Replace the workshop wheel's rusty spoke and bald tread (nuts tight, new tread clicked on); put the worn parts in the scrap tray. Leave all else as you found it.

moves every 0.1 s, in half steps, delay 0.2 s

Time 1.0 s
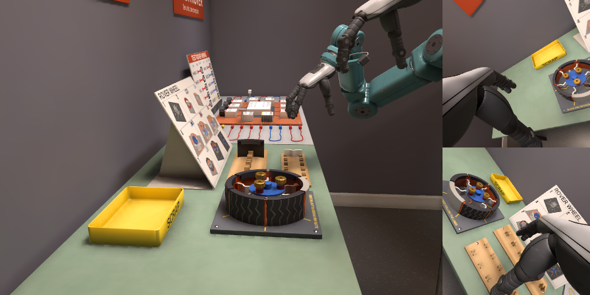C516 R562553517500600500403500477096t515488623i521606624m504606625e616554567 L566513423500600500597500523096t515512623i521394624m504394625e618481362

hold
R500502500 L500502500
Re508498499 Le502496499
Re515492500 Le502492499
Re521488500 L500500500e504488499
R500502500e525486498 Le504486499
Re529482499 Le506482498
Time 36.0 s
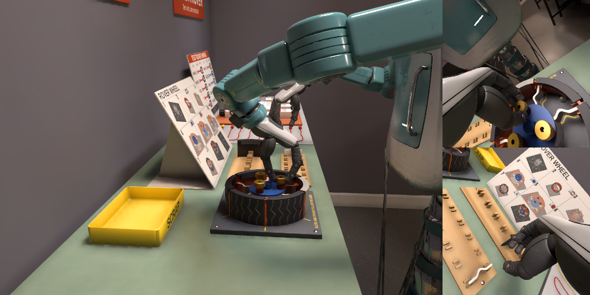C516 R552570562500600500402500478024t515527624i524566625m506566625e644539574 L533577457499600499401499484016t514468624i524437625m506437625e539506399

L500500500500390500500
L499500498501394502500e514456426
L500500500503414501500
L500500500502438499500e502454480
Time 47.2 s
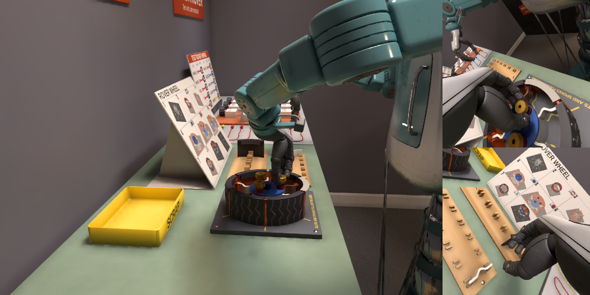C516 R552570562500600500402500478024t515527624i524566625m506566625e644539574 L533577457500600499449500414027t515474624i524432625m507432625e542504376

L499500503498614501500e491498610
L500500500499614503500
L498500501499614503500e505488599
L498500501499614503500
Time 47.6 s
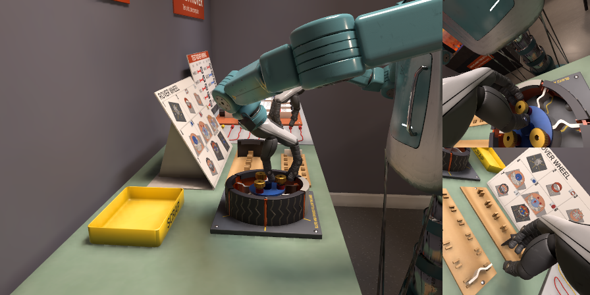C516 R552570562500600500402500478024t515527624i524566625m506566625e644539574 L533577457501600500401501489027t515474624i524432625m507432625e539507402

L498500501497614503500
L497500499497590503500e507484548
L497500499499546503500
hold
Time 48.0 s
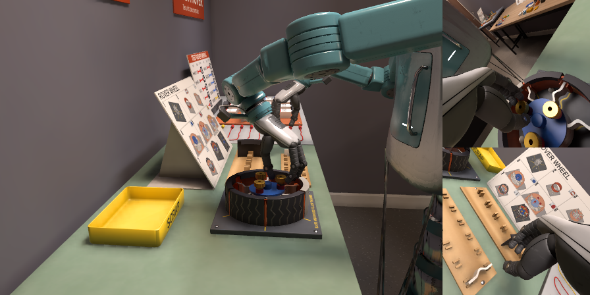C516 R552570562500600500402500478024t515527624i524566625m506566625e644539574 L533577457501600501418500557027t515474624i524432625m507432625e540505415

hold
L498500501499500503500
Lt500498500i500502500m500502500
L500500500501498502500t500496500i500504500m500505500
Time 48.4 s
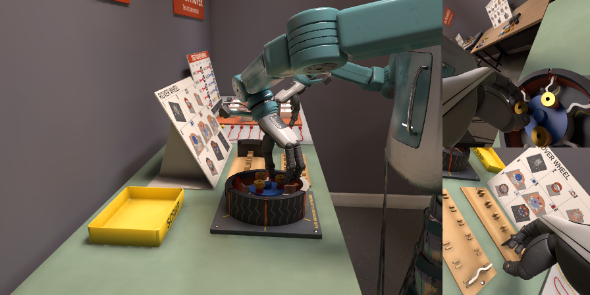C516 R552570562500600500402500478024t515527624i524566625m506566625e644539574 L533577457500600500431500572027t515474624i524432625m507432625e540504417

L500500500500496500500t500496500
L500500500500496500500t500496500i500504500m500505500
L500500500500488500500t500499500i500504500m499500500
L500500500500452500500t500497499i499501500m500502499
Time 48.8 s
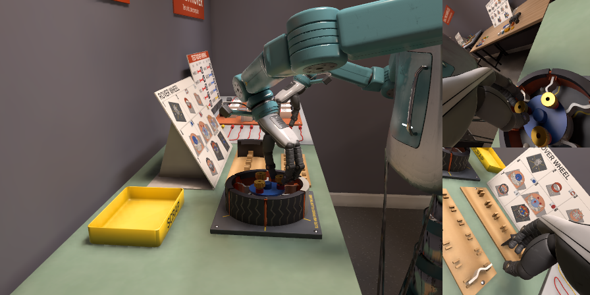C516 R552570562500600500402500478024t515527624i524566625m506566625e644539574 L533577457499600500430500571021t515471624i524435625m507435625e540504417

L500502500500414500500t501489497i499504499m500506498e493510458
L497502499500394500500t501486496i498506498m500507497
L497500499500388500500t502485495i499507497m500507497
L499500498500388500500t503484495i499508497m499508497e496506403
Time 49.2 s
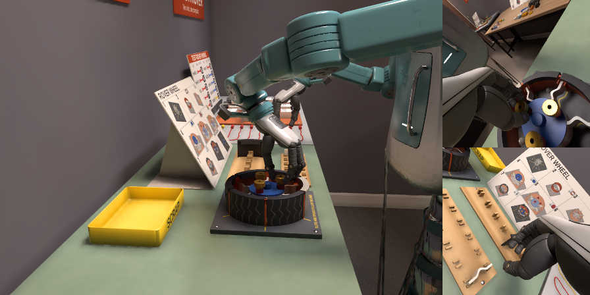C516 R552570562500600500402500478024t515527624i524566625m506566625e644539574 L533577457499600499411500545019t515470624i524436625m506437625e540505413

L499500498502388499500t503483494i499509497
L500498500502388499500m499508497e508496393
L500500500502390499500m500508497
L500500500500392500500e518482406
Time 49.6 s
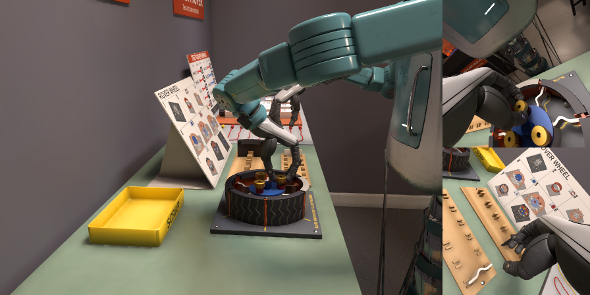C516 R552570562500600500402500478024t515527624i524566625m506566625e644539574 L533577457500600499406499466016t514468623i524437625m506437625e539507394

L500500500500394500500
L500500500502412499500e509456451
L500498500502430499500
L500500500502440499500
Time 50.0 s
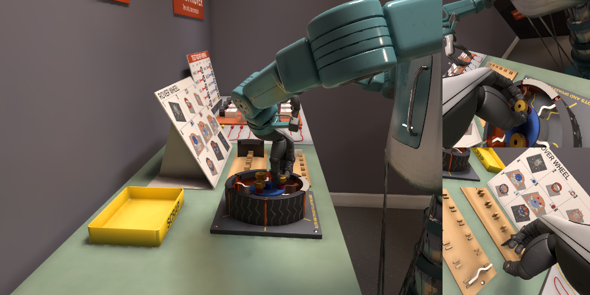C516 R552570562500600500402500478024t515527624i524566625m506566625e644539574 L532577457500600498458498409016t515468623i524437625m506438625e542503375

L500500500502442499500e504480486
L503500501500444500500
L503500501500444500500
L501500502500442500500
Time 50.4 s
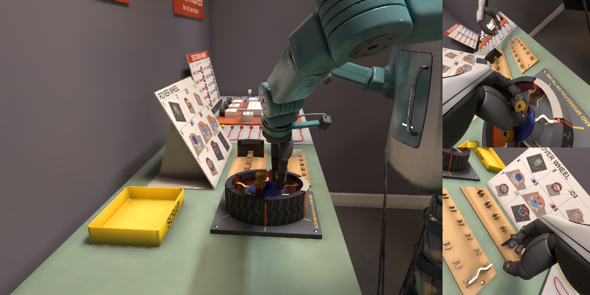C516 R552570562500600500402500478024t515527624i524566625m506566625e644539574 L533577457501600499503499400016t515468623i524437625m506438625e543495371

L501500502500436500500
L501500502500418500500
L499500503500400500500
L499500503501390502500e501572550
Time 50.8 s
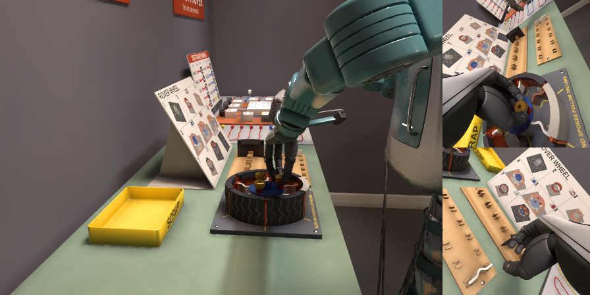C516 R552570562500600500402500478024t515527624i524566625m506566625e644539574 L533577457501600499544499410016t515469623i524437625m506438625e546504367

L499500503501386502500
L499500503501386502500e496560592
L498498501498398501500
L498496501498436501500
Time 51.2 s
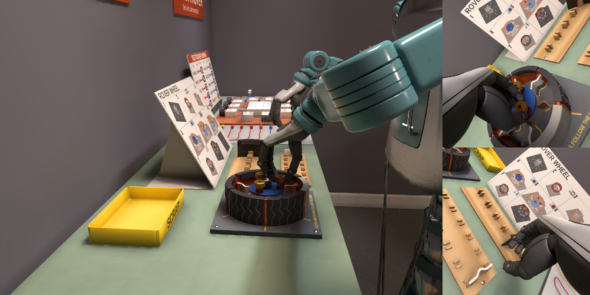C516 R552570562500600500402500478024t515527624i524566625m506566625e644539574 L533577457501600501597499475016t515469623i524437625m506438625e547521380

L498494501
hold
hold
hold
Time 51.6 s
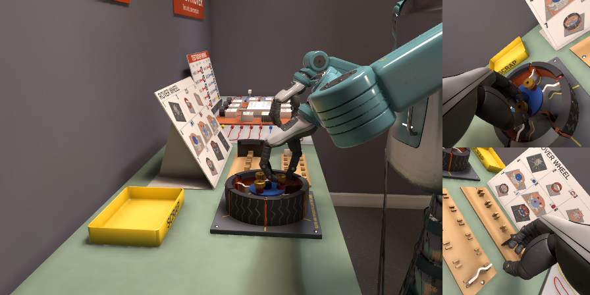C516 R552570562500600500402500478024t515527624i524566625m506566625e644539574 L533576457500600502599500512016t515469623i524437625m506438625e547525387

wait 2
L502500499
hold
L502500499
hold
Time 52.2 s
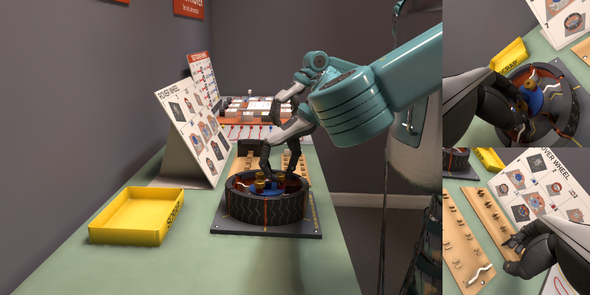C516 R552570562500600500402500478024t515527624i524566625m506566625e644539574 L533576457500600501599500512016t515469623i524437625m506438625e547525387

hold
L499484490500508500500
L498470475500520500500
L496472442500538500500
L493482412500554500500e525442362
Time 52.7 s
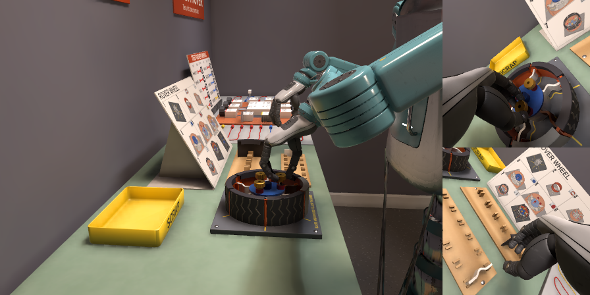C516 R552570562500600500402500478024t515527624i524566625m506566625e644539574 L533575456500600501599500510016t515469623i524437625m506438625e547525386

L494492389500564500500e556430333
L495498380500568500500e587426331
L495510380499570498500
L496528388499572498500t503483495i498509497m500507497
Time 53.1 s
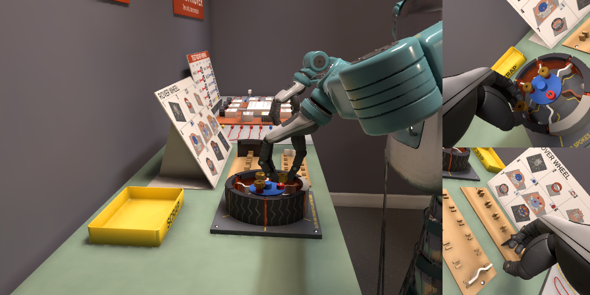C516 R552570562500600500402500478024t515527624i524566625m506566625e644539574 L532571440500600501597500475016t515469623i524437625m506438625e552514360

L493562420502570499500
L494590456502568499500
L496592480500556500500
L498574494501542502500e466502526
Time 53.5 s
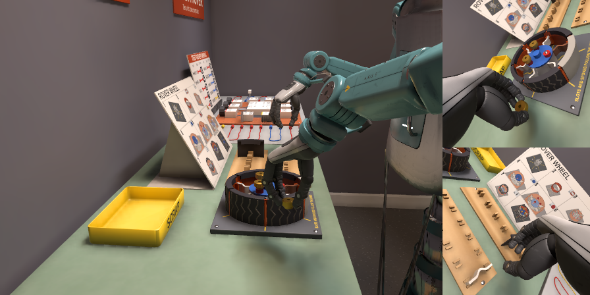C516 R552570562500600500402500478024t515527624i524566625m506566625e644539574 L531580417501600500568499426016t516469624i524437625m506438624e571503337

L499554498501524502500
L499536498500510500500
L502520499
hold
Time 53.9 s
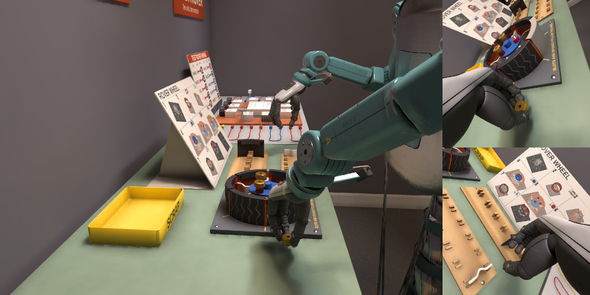C516 R552570562500600500402500478024t515527624i524566625m506566625e644539574 L531594416500600500546500411016t516469624i524437625m506438624e566504341

hold
Lt500487496i498507498m500505498
Lt500496499i499503500m500502500
Lt500501500i500499500m500499500
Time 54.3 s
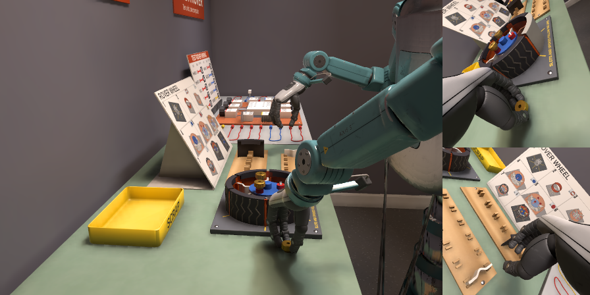C516 R552570562500600500402500478024t515527624i524566625m506566625e644539574 L531596416501600500546500411016t516469624i524437625m506438624e566505342

Lt500501500m500499500
Lt500501500i500498500m500498500
Lt500502500i500498500m500497500
Lt500503500i500496500m500496500
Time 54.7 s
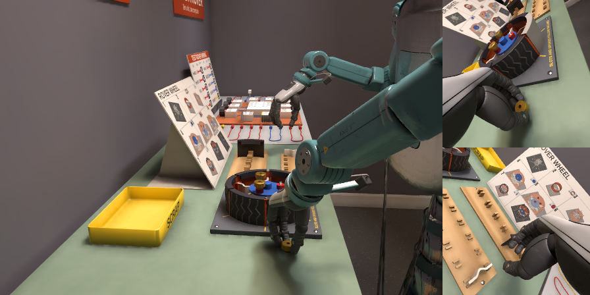C516 R552570562500600500402500478024t515527624i524566625m506566625e644539574 L531596416501600500546500411020t516471624i524435625m506437625e566505342

Li500498500
Lt500502500m500498500
Lt500502500i500499500m500498500
L500498500500502500500
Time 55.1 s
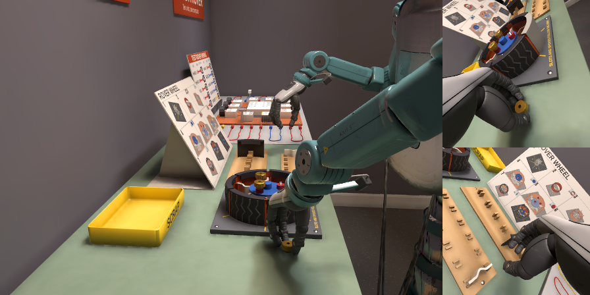C516 R552570562500600500402500478024t515527624i524566625m506566625e644539574 L531596416501600500546500411026t516474624i524432625m506433625e566505342

L500486500500504500500t499501500
L500472500500510500500
L500466500500522500500
L498464501500532500500e483458507
L497464499498538501500e496480501
